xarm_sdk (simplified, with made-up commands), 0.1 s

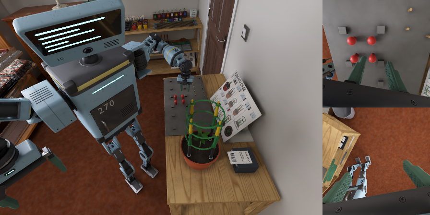R 374 -376 559, 3 0 -100, 0 -100 0, 110. L 121 542 130, 0 -1 -100, 86 51 -1, 42. Base. Camera 730 -242 973, -53 45 -72, 71 70 -9
right.set_servo_cartesian([373.7, -375.5, 559.1, -179.9, -2.0, 0.0])
right.set_gripper_position(850)
left.set_servo_cartesian([121.0, 542.2, 130.1, -179.6, 0.5, 120.6])
left.set_gripper_position(321)
base.move(0.0, 0.0, 0.0)

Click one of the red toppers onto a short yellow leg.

right.set_servo_cartesian([374.5, -375.6, 558.5, -180.0, -1.9, -0.1])
left.set_servo_cartesian([97.8, 550.6, 99.1, -179.6, 0.4, 120.6])
